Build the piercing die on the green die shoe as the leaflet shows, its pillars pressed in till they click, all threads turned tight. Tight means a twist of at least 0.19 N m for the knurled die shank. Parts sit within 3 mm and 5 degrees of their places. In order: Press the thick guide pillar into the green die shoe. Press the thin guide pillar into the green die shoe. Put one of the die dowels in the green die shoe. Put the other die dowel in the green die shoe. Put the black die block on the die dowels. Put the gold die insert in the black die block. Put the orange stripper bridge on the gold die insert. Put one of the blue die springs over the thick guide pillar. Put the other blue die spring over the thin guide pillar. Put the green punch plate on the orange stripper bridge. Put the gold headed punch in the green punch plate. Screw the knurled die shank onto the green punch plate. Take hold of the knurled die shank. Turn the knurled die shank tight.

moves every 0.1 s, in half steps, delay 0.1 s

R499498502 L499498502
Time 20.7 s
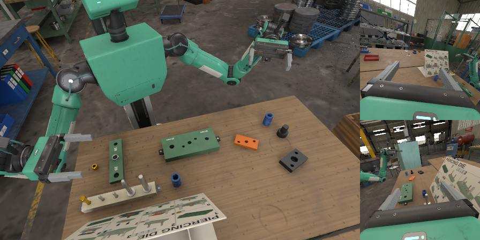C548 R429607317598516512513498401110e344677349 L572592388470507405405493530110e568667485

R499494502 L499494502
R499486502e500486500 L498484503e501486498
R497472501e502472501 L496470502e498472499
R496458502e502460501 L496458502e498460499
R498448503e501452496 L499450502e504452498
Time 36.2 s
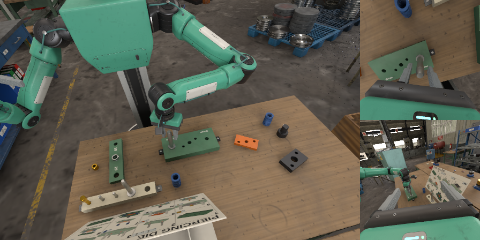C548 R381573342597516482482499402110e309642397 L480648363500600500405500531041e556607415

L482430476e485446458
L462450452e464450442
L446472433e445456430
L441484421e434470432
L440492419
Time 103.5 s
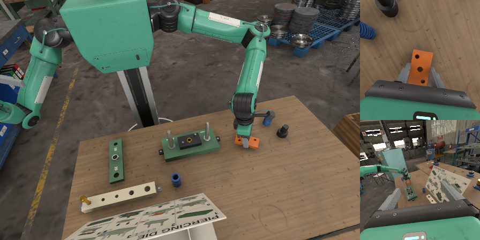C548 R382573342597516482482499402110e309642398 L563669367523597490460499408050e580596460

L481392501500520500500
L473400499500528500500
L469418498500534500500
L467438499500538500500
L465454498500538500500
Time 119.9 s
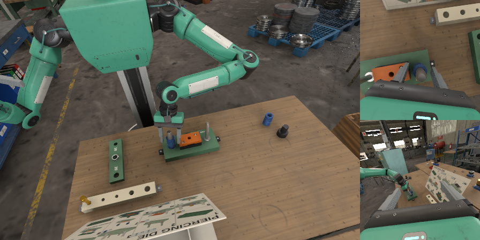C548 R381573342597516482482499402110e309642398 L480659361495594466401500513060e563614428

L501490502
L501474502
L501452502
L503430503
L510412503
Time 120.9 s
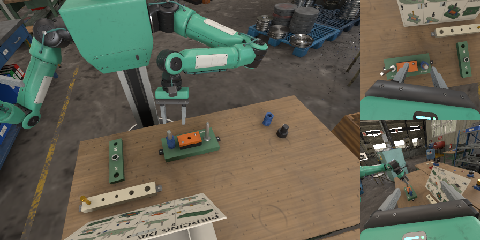C548 R381573342597516482482499402110e309642398 L491625361498594466400500506060e569597428

L602466500500480500500
L608488499500478500500
L610504502500478500500
L610514506500478500500
L609520510500478500500
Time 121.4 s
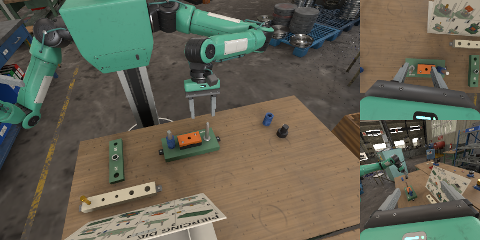C548 R382573342597516482482499402110e309642398 L519622361504594466401499487060e578592447

L608520516501478498500
L606520522501478498500
L604520527498478499500
L603518533498478499500
L601518541500478500500
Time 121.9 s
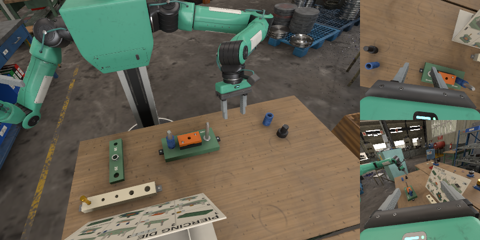C548 R382573342597516482482498402110e309642398 L548628367511594467406499467060e583587468

L597518546500478500500
L596518550501478498500
L591520555501480498500
L588522556500480500500
L582526554500480500500
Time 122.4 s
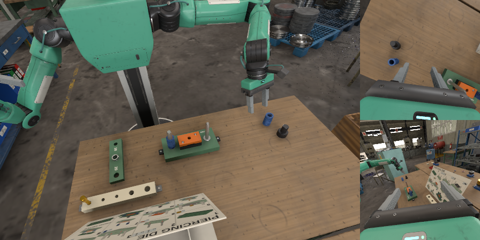C548 R382572342597516482482498402110e309642398 L576635382517594471415499448060e583577488

L577530551500480500500
L568538546500484500500
L561548542501486498500
L548554534501488498500
L535560524500492500500
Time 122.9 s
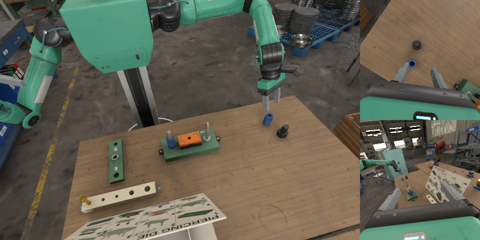C548 R382572342597516482482498402110e309642398 L592647392521594474423500437060e582571497

L518554516500496500500
L508536508
L501520504
L499510502500498500500
L498504501
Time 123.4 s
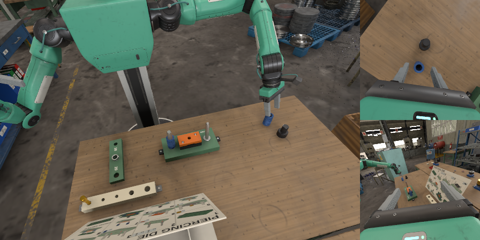C548 R382572342597516482482498402110e309642398 L594655394522594474423500436060e582572496

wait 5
L498496501
hold
hold
hold
L499510502499500498500
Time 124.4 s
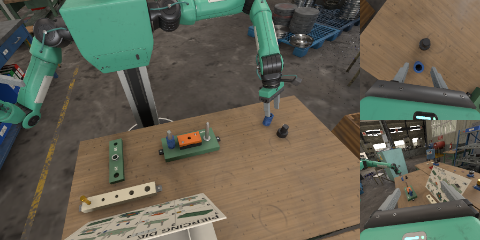C548 R382572342597516482482498402110e309642398 L594655394522594474424500435060e582572496

L499524502499502498500
L499536502
L499542502
L498538501
L498526501
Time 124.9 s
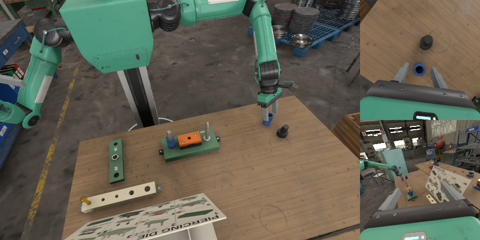C548 R382573342597516482482498402110e309642398 L594665394522594474423500436060e582575494

L499512502
hold
hold
hold
L498496501500500500460
L498496501500500500460
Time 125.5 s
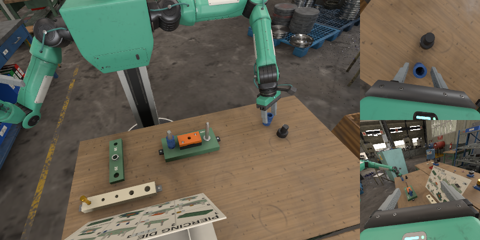C548 R382572342597516482482498402110e309642398 L594667394522594474423500436047e583576493

L498498501500500500460
L498498501498500499490
L498490501498500499490
L498476501500500500490
L486456498500504500500
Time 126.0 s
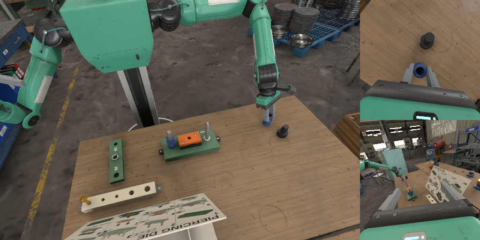C548 R382573342597516482482498402110e309642398 L594665394522594473423500436033e582575494

L469440493501510498500
L448434485500516500500
L427436477500522500500
L414444474500526500500
L406450473500528500500
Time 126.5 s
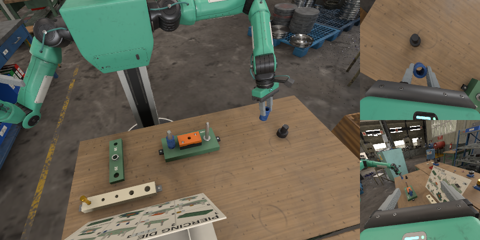C548 R382572342597516482482498402110e309642398 L580649389518594470414501449033e582573495

L404456473500530500500
L402460472500530500500
L402462470499530502500
L402462470499532502500e506526450
L402464472500532500500
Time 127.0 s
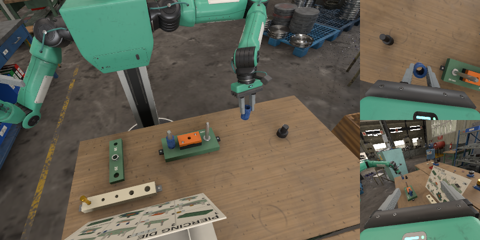C548 R382573342597516482482498402110e309642398 L554639381509594467403500475033e583580486

L400462472500530500500
L401466474500530500500
L406466473500530500500
L411470475500528500500
L419478477500524500500
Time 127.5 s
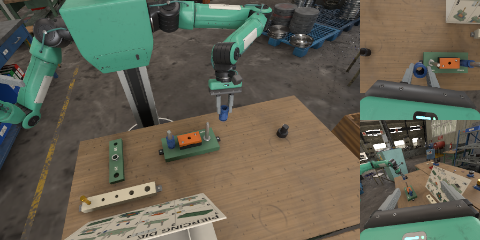C548 R382573342597516482482498402110e309642398 L531631374501594466400501500033e583588468

L436488484500520500500e492514442
L459500490499514502500e493508465
L478504496
L491502502500502500500
hold
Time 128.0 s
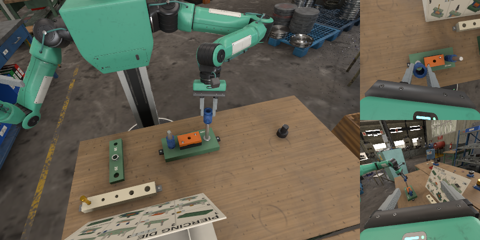C548 R382572342597516482482498402110e309642398 L519630370496594466401501513033e581590459

L499498502
hold
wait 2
L501498502
hold
L499498502
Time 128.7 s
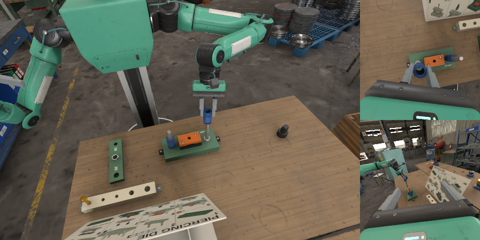C548 R382573342597516482482498402110e309642398 L519631370496594466401501513033e581590459

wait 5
L501506502499500502500
L504516501498500501500
L504520501
L501520502
L499526502
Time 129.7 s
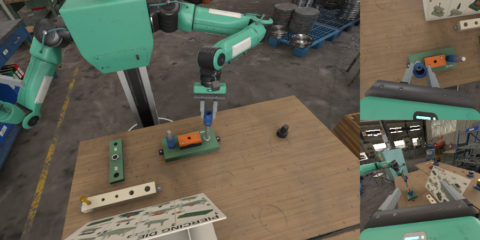C548 R382572342597516482482498402110e309642398 L520635370496594465401500513033e581591461

L499534502
L498544501
L499550504
L499554502
L499554502
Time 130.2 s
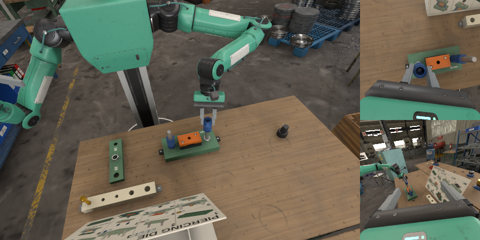C548 R382573342597516482482498402110e309642398 L520648370496594465401500513033e581595462

L498548501
L499540502
L499530504
L499520504
L499508502
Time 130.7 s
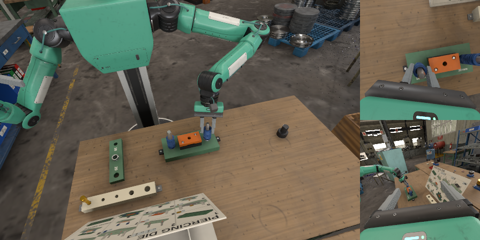C548 R382573342597516482482498402110e309642398 L520658370496594465401500513033e580599462

L499500502
L499500502500500500500
hold
L499498502
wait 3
L499498502500500500540
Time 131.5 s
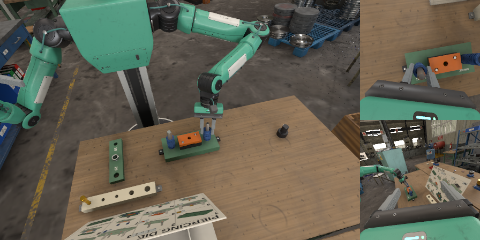C548 R382573342597516482482499402110e309642398 L520658370496594465401500513033e580599462

L499498502500500500540
L499498502500500500537
hold
hold
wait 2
L499486502
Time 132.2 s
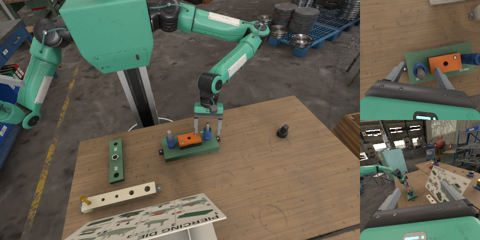C548 R382573342597516482482498402110e309642398 L520658370495594466401500513082e580599462

L498470499
L492448498
L483428493500498500500
L466420482500496500500
L442426469502494501500
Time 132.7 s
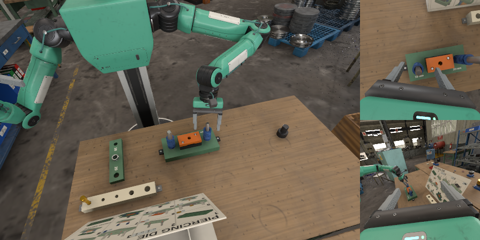C548 R382572342597516482482498402110e309642398 L516644368496594465401500511082e580597457

L422450459502492499500
L410478452502490499500e453526381
L406502451502488499500
L405512452502488501500
L404518458502488501500
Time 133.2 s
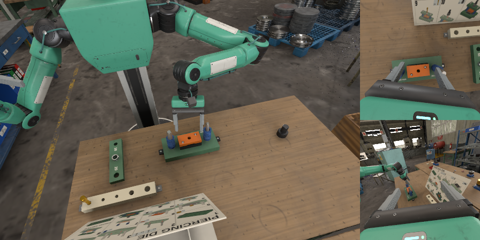C548 R381573341597516482482499402110e309642397 L493639355499595468400500502082e567604428

L400522463502488501500
L399522469500490500500
L398522477500490500500
L396522485502488501500
L393522495502488501500
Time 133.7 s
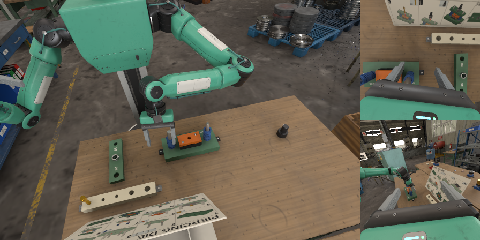C548 R381573342597516482482499402110e309642398 L469644348502595469400500492082e545612406

L396522502502488501500
L396522508502490501500
L396522514502490501500
L401524518500490500500e421496457
L408528518500490500500e428486461
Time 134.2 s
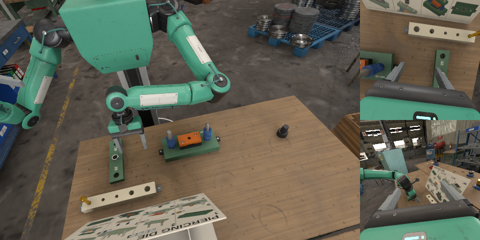C548 R381573342597516482482499402110e309642397 L437652349506596472402500481082e521617393

L417532516501490502500
L429540515501492502500
L442546513500494500500
L464540509
L484528504
